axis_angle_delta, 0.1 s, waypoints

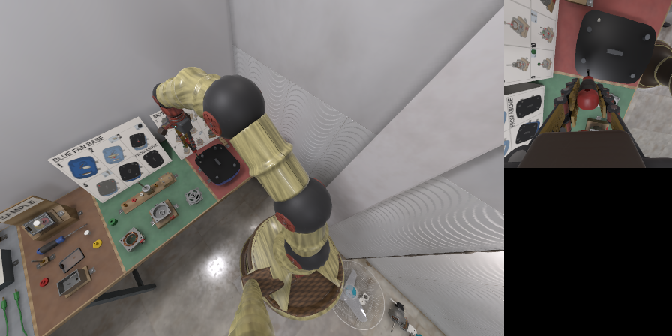R 619 292 1045, 1 0 -100, -81 -59 -1, 30. Camera 40 174 1704, 47 -16 -87, -32 -95 0

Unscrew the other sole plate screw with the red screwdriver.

position: -0.2 -0.2 -0.2; rotation: 0.00 0.00 1.00 31.9; gripper: 0.1
